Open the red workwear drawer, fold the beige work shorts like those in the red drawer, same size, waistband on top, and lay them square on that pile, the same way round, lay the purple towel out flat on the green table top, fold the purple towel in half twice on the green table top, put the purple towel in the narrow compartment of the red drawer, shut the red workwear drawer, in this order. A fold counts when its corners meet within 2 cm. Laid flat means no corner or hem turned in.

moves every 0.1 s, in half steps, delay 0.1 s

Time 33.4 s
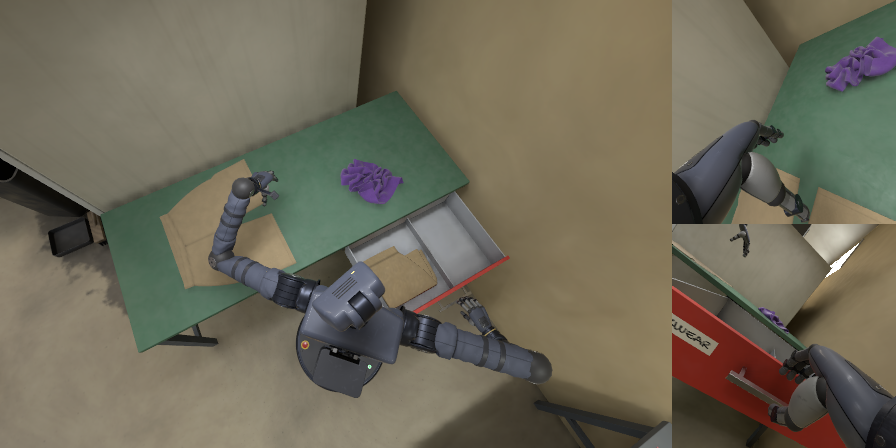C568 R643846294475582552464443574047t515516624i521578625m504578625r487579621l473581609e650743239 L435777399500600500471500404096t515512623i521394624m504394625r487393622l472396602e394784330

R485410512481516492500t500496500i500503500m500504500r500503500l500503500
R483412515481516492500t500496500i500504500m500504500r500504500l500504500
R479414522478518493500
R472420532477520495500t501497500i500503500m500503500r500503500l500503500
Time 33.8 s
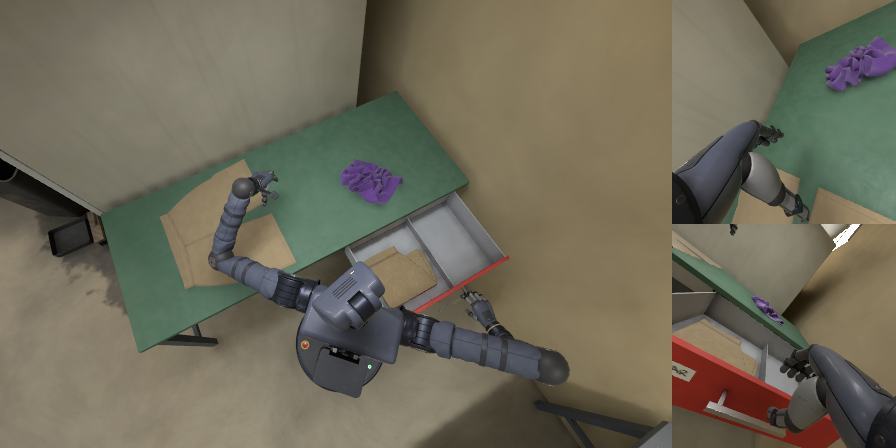C568 R640828297486590542471456585056t514511624i521582625m504583625r487583621l472586609e641718241 L435777399500600500471500404096t515512623i521394624m504394625r487393622l472396602e394784330

R464426541479522496500t501497500i500503500m500503500r500503500l500503500e436412492
R458434549479520499500t500497500l500502500e439440465
R457442555481518500500t500497500i500503500m500502500r500503500l500501500e448466447
R456450560484518499500e467492445
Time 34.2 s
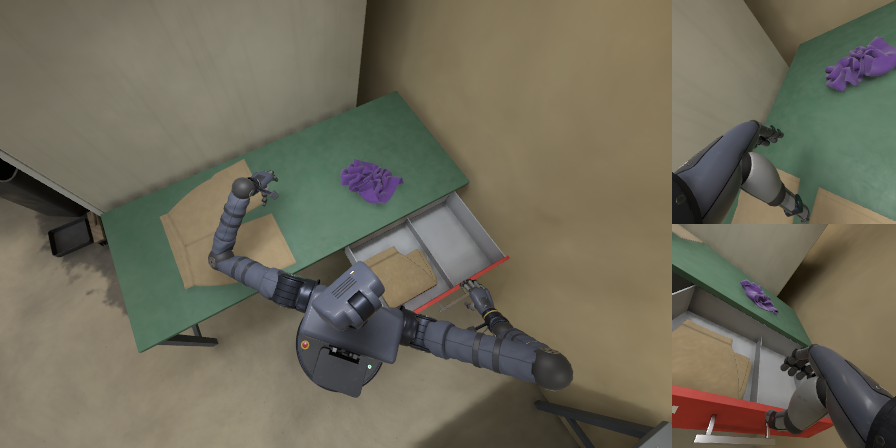C568 R632813306493596527484472595063t515508624i521586625m504586625r487586621l472589609e628704235 L435777400500600500471500404096t515512623i521394624m504394625r487393622l472396602e394784330

R454456563484518499500t500498500i500502500m500502500r500502500l500501500e486512452
R452462567485516497500l500501500e510532466
R450466570485514497500t500498500i500502500m500502500r500502500l500502499e535552482
R448472569484514499500e561570506
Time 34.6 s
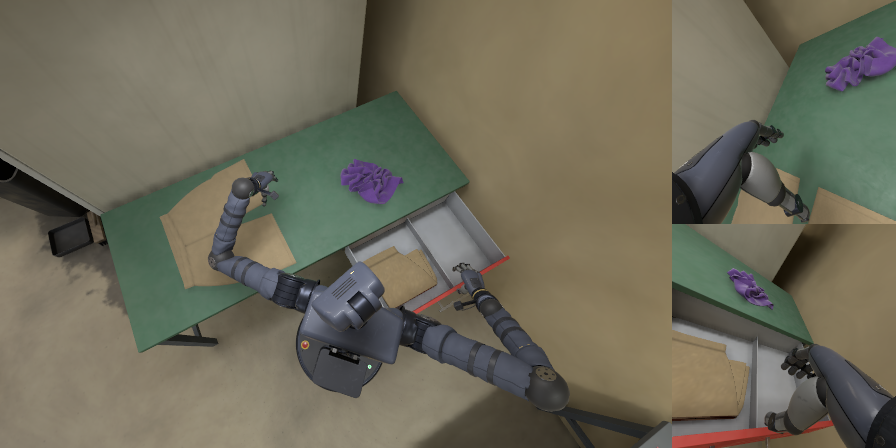C568 R622804319497599516496484599067t515506624i521588625m504588625r487588621l472590609e629710228 L435777399500600500471500404096t515512623i521394624m504394625r487393622l472396602e394784330

R454476568488514497500t500498500i500502500m500502500r500502500l500502499
R463484557489512498500e570584543
R471490545494508498500
R475492539494508498500
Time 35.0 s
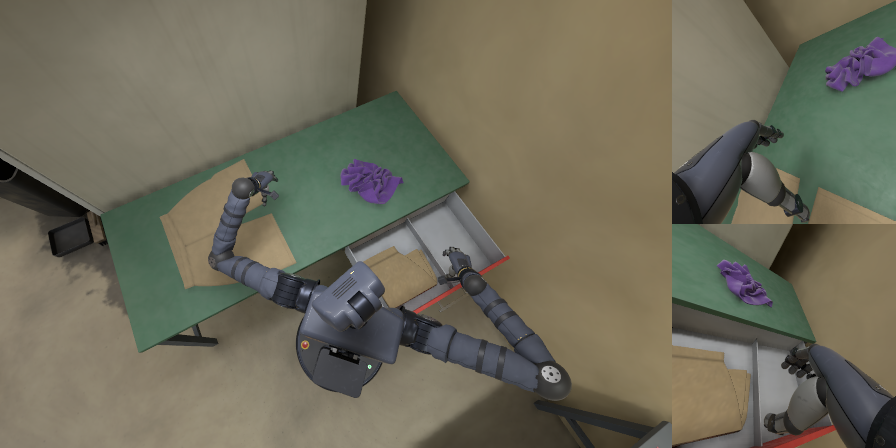C568 R613799332499600507505493600071t515504624i521590625m504590625r487590621l473588609e644726237 L435777399500600500471500404096t515512623i521394624m504394625r487393622l472396602e394784330

R475492539494508498500t500499500m500501500l499504499e529522566 L498498499
R474494540494508498500e505468580
R470494543494506498500e491442584
R473496535496504500500
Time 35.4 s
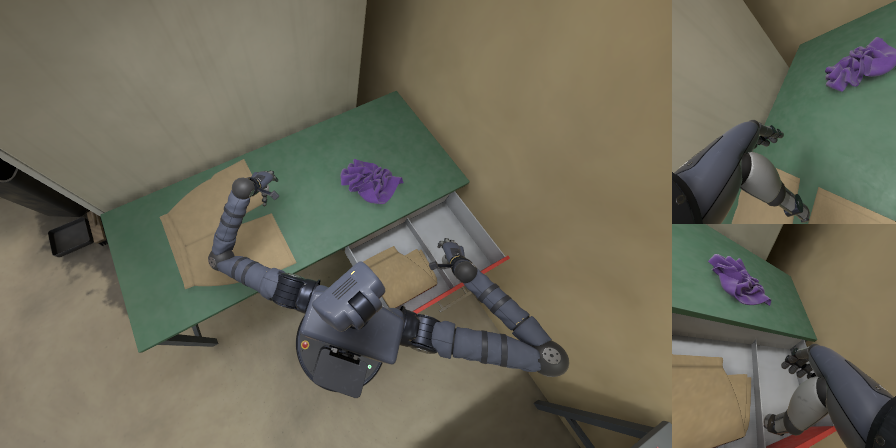C568 R608798340501600502511498599072t515503624i521590625m504591625r487591621l473592608e646723253 L435777399500600500471500404096t515512623i521394624m504394625r487393622l472396602e394784330

R483498520
R494498506
hold
hold
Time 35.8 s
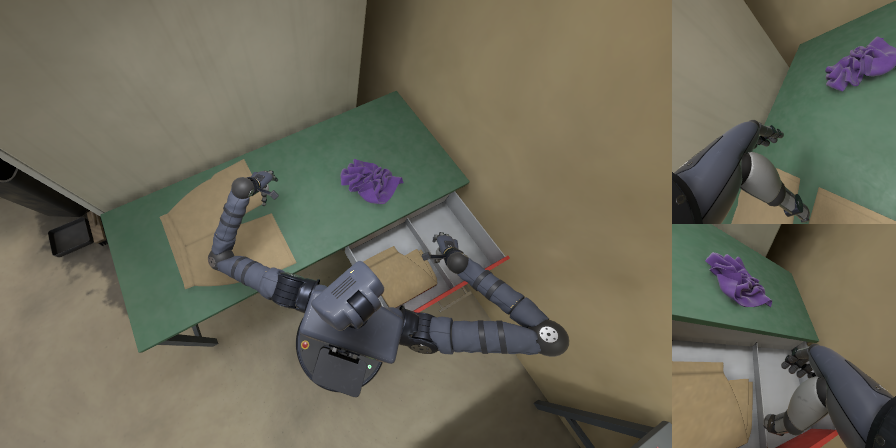C568 R604798344501600500512500599072t515503624i521590625m504591625r487591621l472592608e645720258 L435777399500600500471500404096t515512623i521394624m504394625r487393622l472396602e394784330

hold
R499500502
B500500503
B500500509
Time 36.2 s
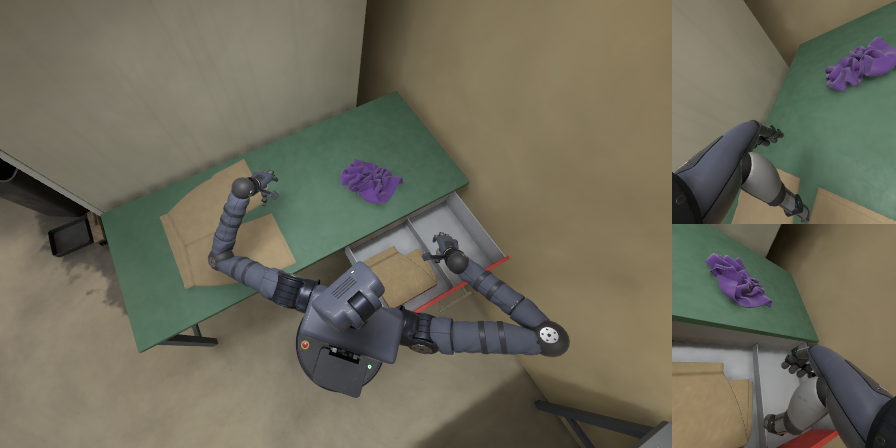C568 R604798344501600500512500599072t515503624i521590625m504591625r487591621l472592608e645720258 L435777399500600500471500404096t515512623i521394624m504394625r487393622l472396602e393784330

B500500516
B500500522
R497500501 L497502501 B500500528
L498500499 B500500534
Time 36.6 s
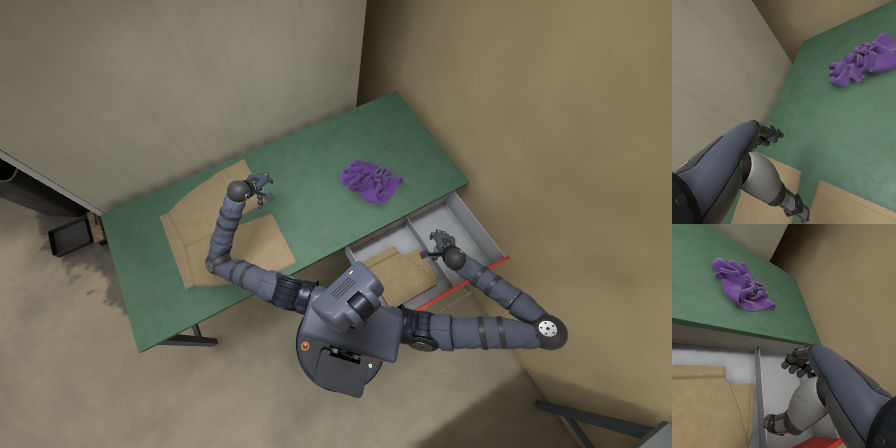C568 R600798349500600500507500600072t515503624i521590625m504591625r487591621l472592608e645720266 L428777395500600500476500403096t515512623i521394624m504394625r487393622l472396602e390784322

L498500499 B500500540
R500500500 B500500545
L498500499 B500500550
R499500502 B499500555
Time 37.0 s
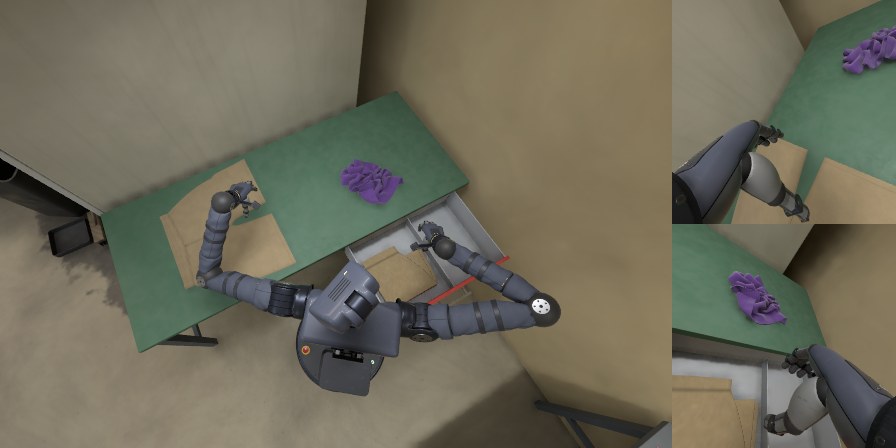C568 R589798359500600500494500600072t515503624i521590625m504591625r487591621l472592608e643720284 L412777384500600500488500401096t515512623i521394624m504394625r487393622l472396602e383784306

B499500560
B499500565
B499500569
L498500499 B499500572
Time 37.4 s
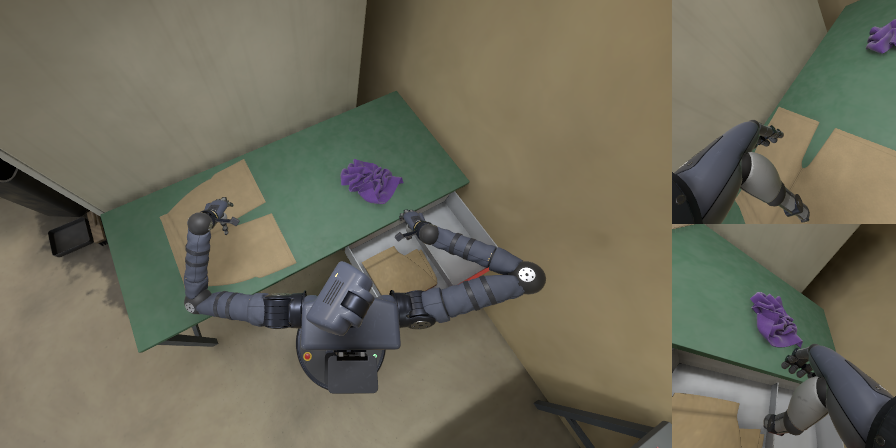C568 R570798371500600500476500597072t515503624i521590625m504591625r487591621l472592608e637719309 L391777363500600500506500400096t515512623i521394624m504394625r487393622l472396602e377784281

B499500576
L499500497500498500500 B499500578
B499500581
B499500583
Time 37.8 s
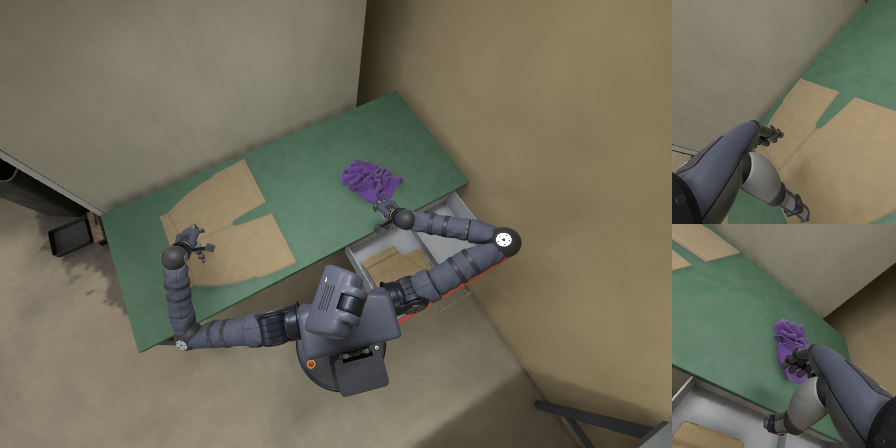C568 R543798382500600500455500589072t515503624i521590625m504591625r487591621l472592608e623719336 L372777333500600500529500404096t515512623i521394624m504394625r487393622l472396602e377784249

R498500499 B499500585
B499501586
B499501587
B499501587
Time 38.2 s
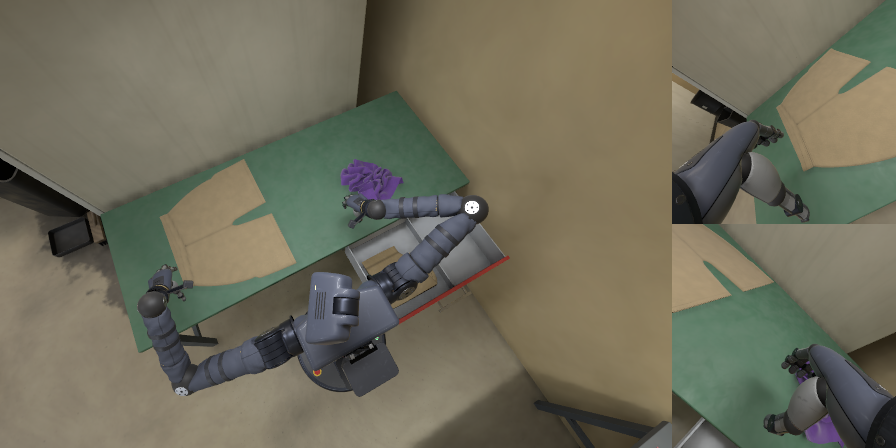C568 R512798385500600501434500575072t515503624i521590625m504591625r487591621l472592608e600719362 L358777295500600500553500415096t515512623i521394624m504394625r487393622l472396602e385784215

B499501587
B499501586
B499501585
B499501583
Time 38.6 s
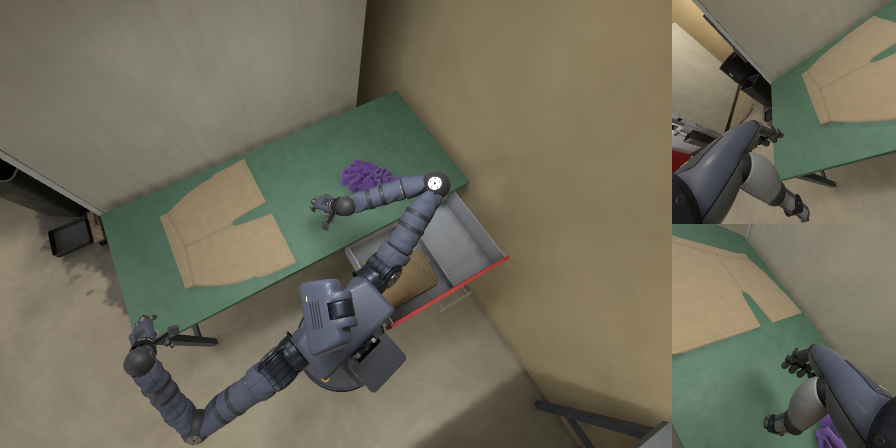C568 R481798381500600501417500555072t515503624i521590625m504591625r487591621l472592608e572719381 L355777255500600500573500431096t515512623i521394624m504394625r487393622l472396602e401784184

B499501582
B499501579
B499501576
B498501572
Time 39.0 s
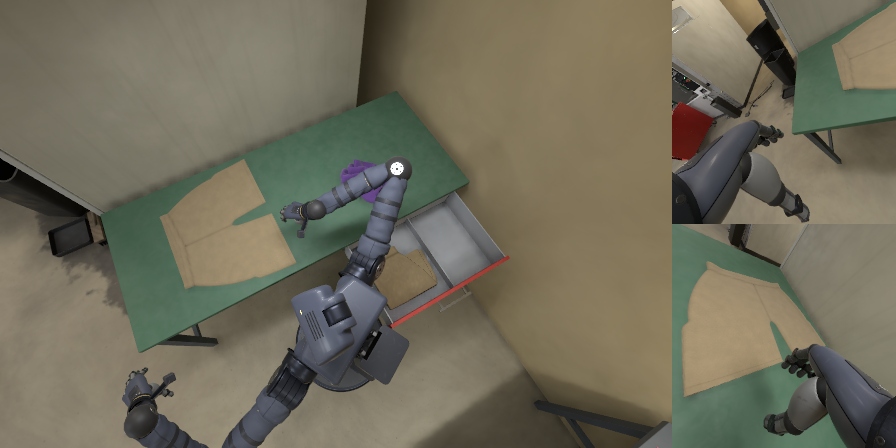C568 R453798370500600501406500534072t515503624i521590625m504591625r487591621l472592608e542719391 L362777217500600500587500451096t515512623i521394624m504394625r487393622l472396602e423784160

B498501569
R502498501 B499501566
L499498502 B499501562
B499502555
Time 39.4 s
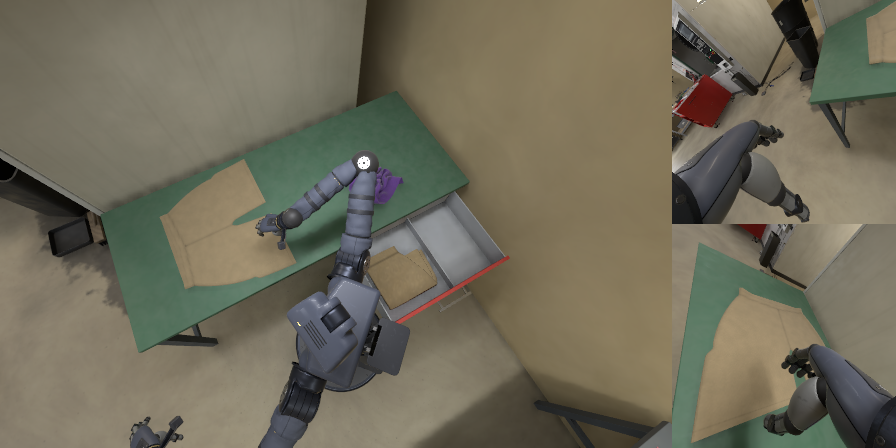C568 R433798356500600501401500514072t515503624i521590625m504591625r487591621l472592608e517719395 L374777187500600500595500469096t515512623i521394624m504394625r487393622l472396602e445784144

B499502550
R502500501 B499502546
B499502540
R502500501 B499502535
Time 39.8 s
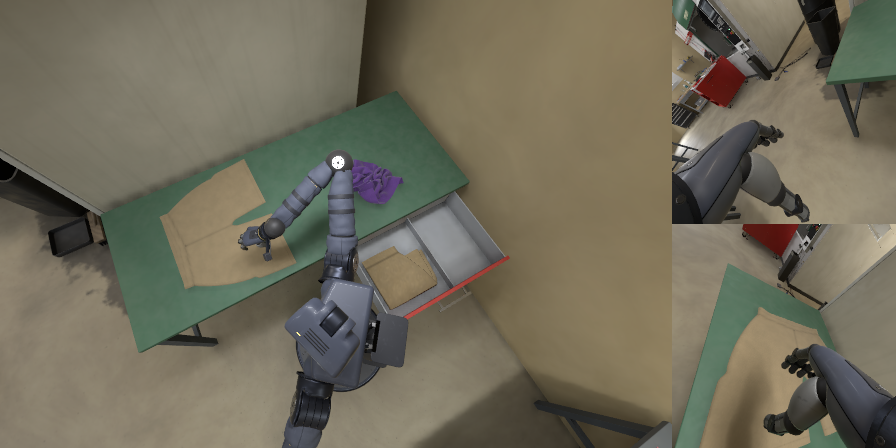C568 R420798343500600501400500499072t515503624i521590625m504591625r487591621l472592608e498719394 L387777168500600500599500484096t515512623i521394624m504394625r487393622l472396602e462784136

L499500502 B499502528
B499502523
L501500503500502500500 B499502516
R501500503 L499500502 B499502510
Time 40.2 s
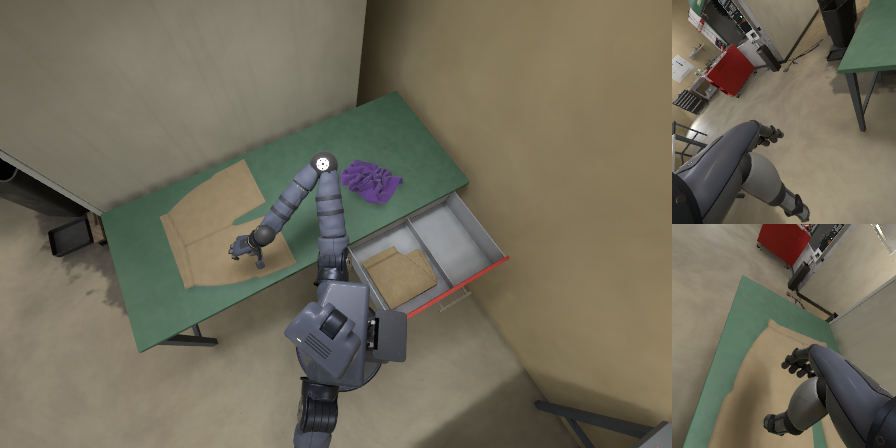C568 R414798336500600501400500491072t515503624i521590625m504591625r487591621l472592608e489719393 L394777158500600500600500492096t515512623i521394624m504394625r487393622l472396602e471784132

L499500502
B505502501
B516502500
B529501494
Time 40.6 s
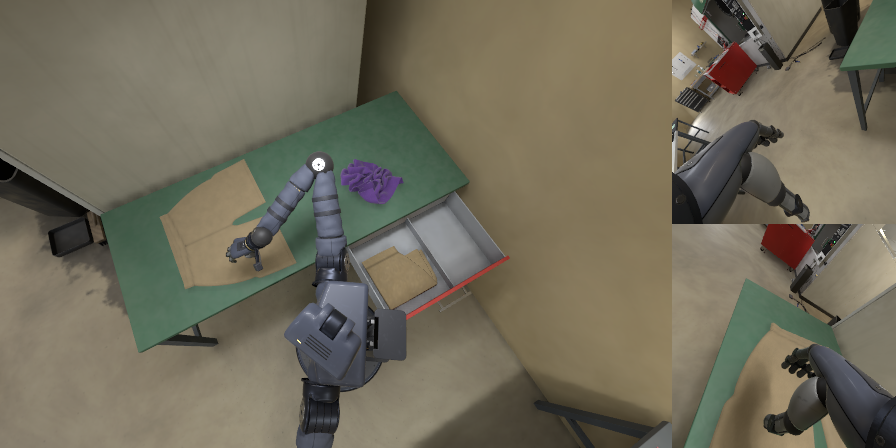C568 R410797333499600500401499488072t515503624i521590625m504591625r487591621l472592608e481720392 L397776155500600500600500494096t515512623i521394624m504394625r487393622l472396602e472784131

B540500485
B549500484
B557499485
B562498485
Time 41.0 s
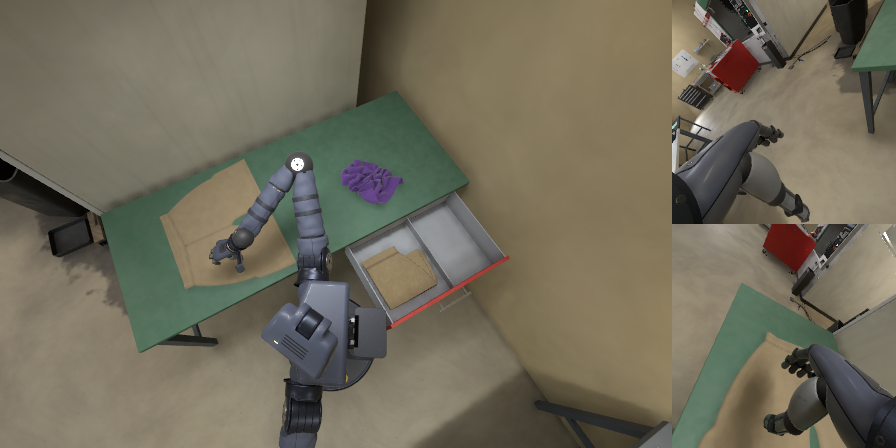C568 R391798333500600500401500487072t515503624i521590625m504591625r487591621l472592608e461720393 L378777155500600500600500495096t515512623i521394624m504394625r487393622l472396602e452784132

B565498487
B565498491
B562497492
B557497492
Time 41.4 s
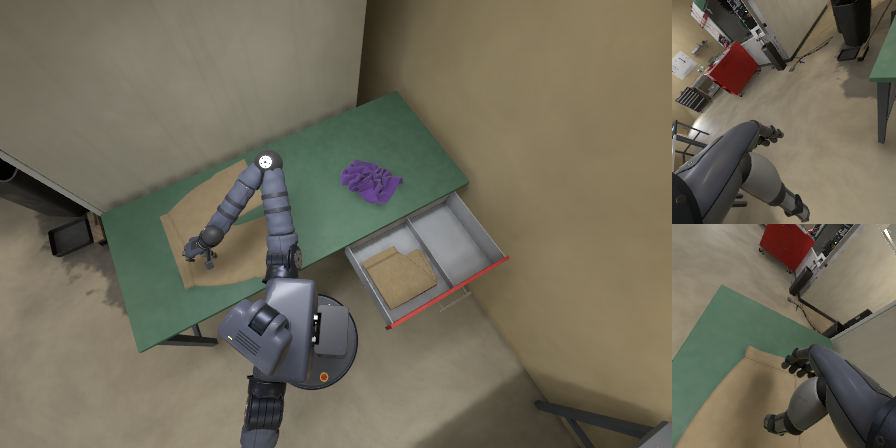C568 R364798336500600501401500488072t515503624i521590625m504591625r487591621l472592608e436720396 L349777158500600500600500493096t515512623i521394624m504394625r487393622l472396602e423784135

B550497495
B540497498
B528497500
B516497502
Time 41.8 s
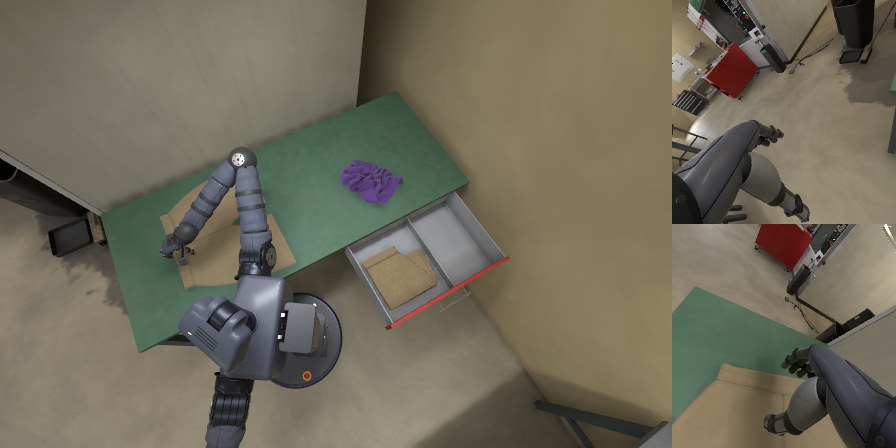C568 R345798339500600500400500490072t515503624i521590625m504591625r487591621l472592608e420720397 L327777162500600500600500492096t515512623i521394624m504394625r487393622l472396602e403784136

B506497502
B501497495
B502497484
B504497471
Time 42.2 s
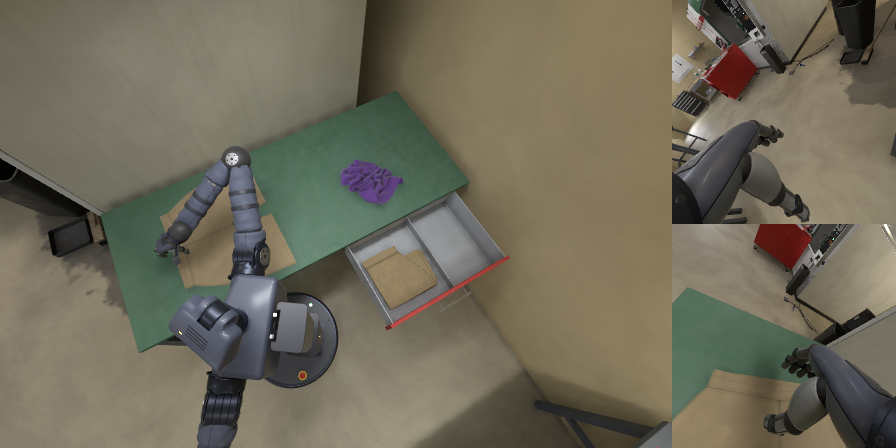C568 R344798340500600501400500491072t515503624i521590625m504591625r487591621l472592608e420720398 L324777163500600500600500491096t515512623i521394624m504394625r487393622l472396602e399784137

R498504503 L494502506 B506497461
R500502504 B508497453
L501498503 B510497446
B510497440
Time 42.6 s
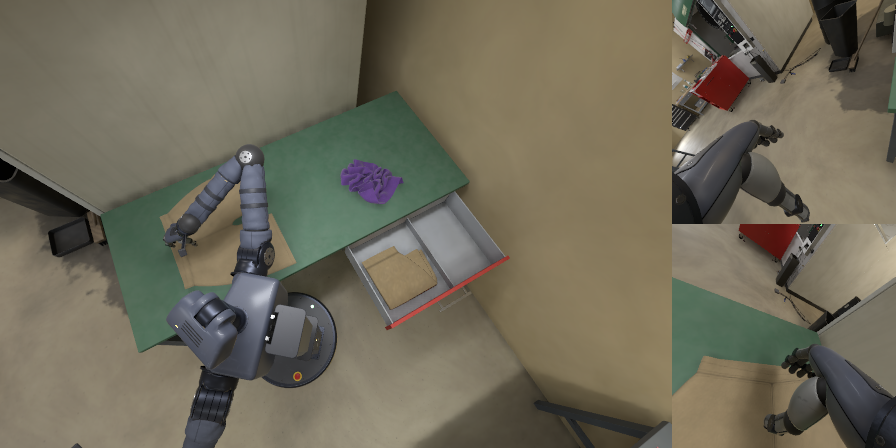C568 R351798353500600501400500504072t515503624i521590625m504591625r487591621l472592608e436720400 L308777180500600500598500478096t515512623i521394624m504394625r487393622l472396602e377784146

L499500502 B511497434
B512497429
B512497426
B512497424
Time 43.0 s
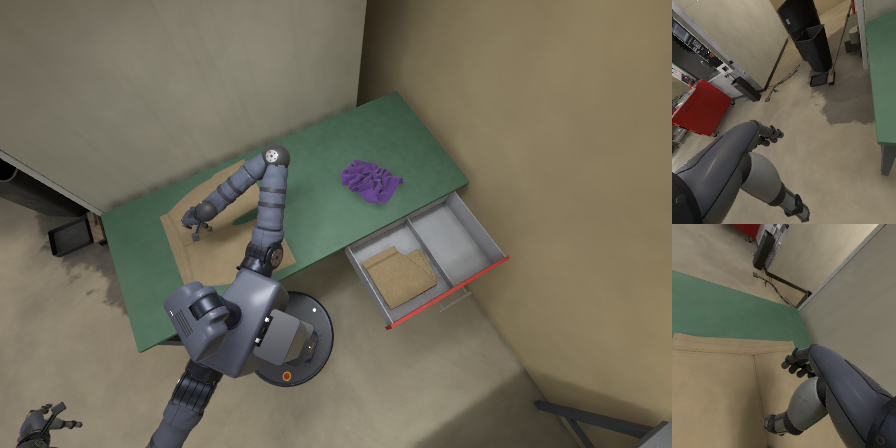C568 R366798372500600501403500525072t515503624i521590625m504591625r487591621l472592608e460720399 L288777211500600500591500458096t515512623i521394624m504394625r487393622l472396602e347783164

R503500499500502500500 B513496422
B513496423
B512497428
B511497432
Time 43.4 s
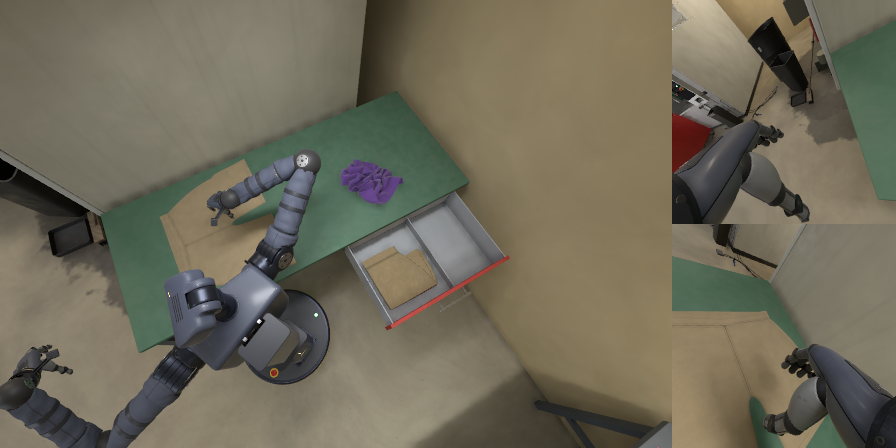C568 R388798389500600501413500549072t515503624i521590625m504591625r487591621l472592608e486720393 L273777252500600500578500437096t515512623i521394624m504394625r487393622l472396602e319783191

B510497434
B508497439
B507497445
B506497451
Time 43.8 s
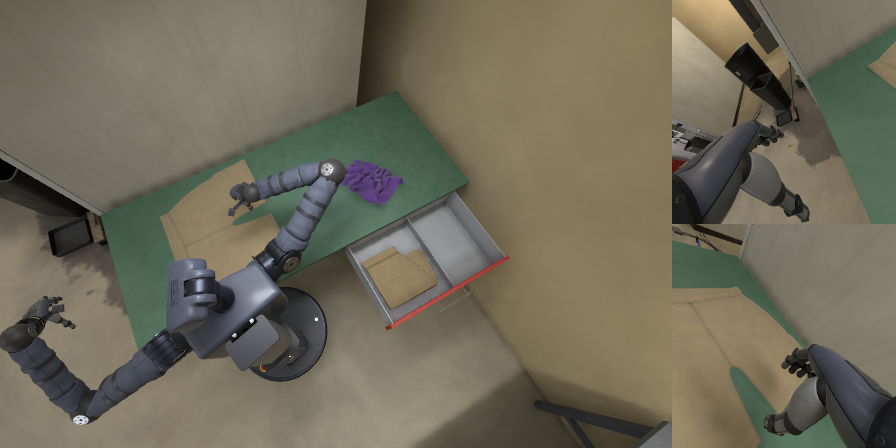C568 R408798398500600500424500565072t515503624i521590625m504591625r487591621l472592608e504720383 L268777287500600500564500423096t515512623i521394624m504394625r487393622l472396602e302783216

B505497459
L499500497 B504497469
R498498499 B502497478
R498498499500498500500 L499500497 B500497488
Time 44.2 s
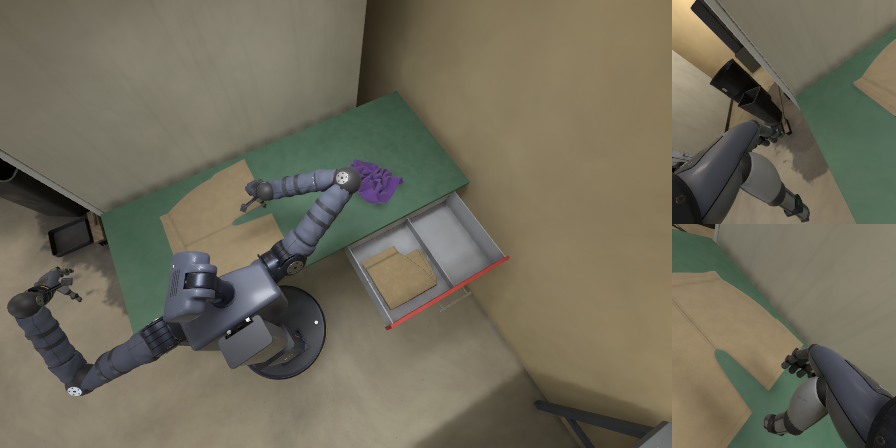C568 R419798401500600500431500573072t515503624i521590625m504591625r487591621l472592608e512720377 L269777306500600500555500417096t515512623i521394624m504394625r487393622l472396602e295783230

R498500499 L499500494
R498500499
L500500500
hold
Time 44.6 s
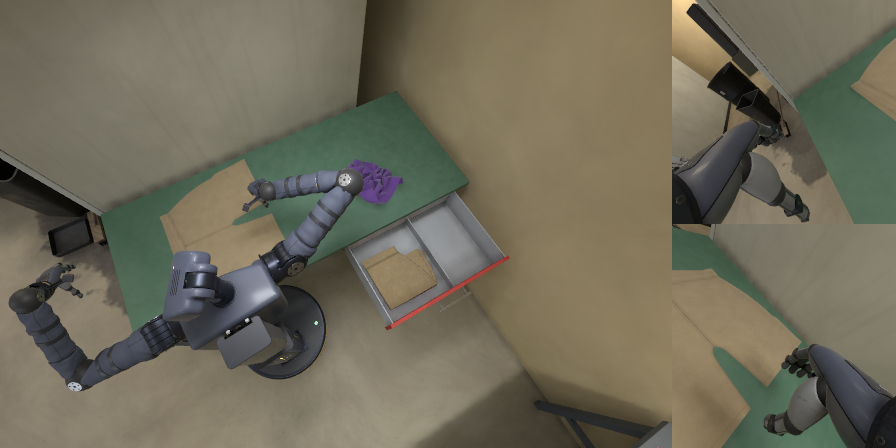C568 R420798401500600501432500573072t515503624i521590625m504591625r487591621l472592608e512720377 L269777307500600500554500416096t515512623i521394624m504394625r487393622l472396602e295784231

hold
hold
hold
hold
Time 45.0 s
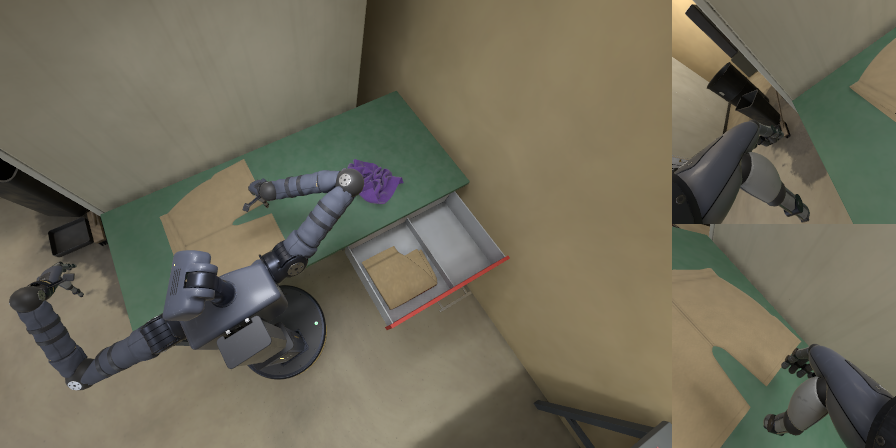C568 R421798401500600500432500573072t515503624i521590625m504591625r487591621l472592608e513720376 L269777307500600500554500416096t515512623i521394624m504394625r487393622l472396602e295784231

B500500500
R502500501
R504498505500502500500
R508496513501506503500
R514494523502510504500
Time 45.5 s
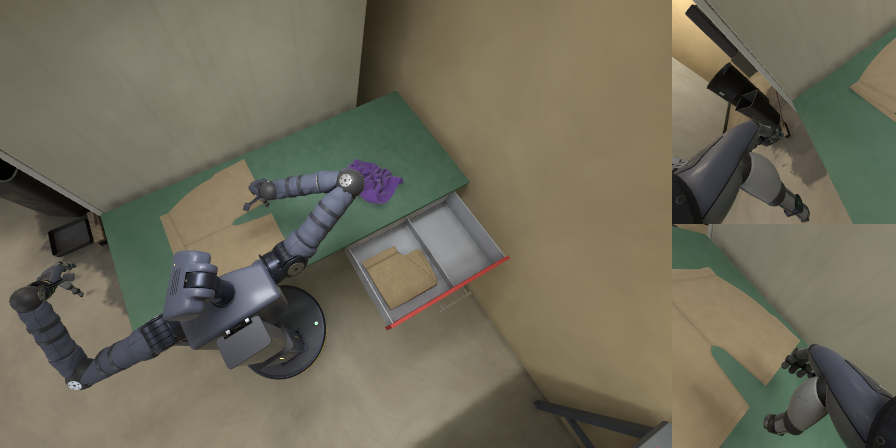C568 R422798402500600501433499575072t515503624i521590625m504591625r487591621l472592608e514721376 L269777308500600500554500416096t515512623i521394624m504394625r487393622l472396602e295784231

R521492530502512504500
R527490536502514504500e524516485
R532490542503518507500e528522482
R536492547502520508500e533530483
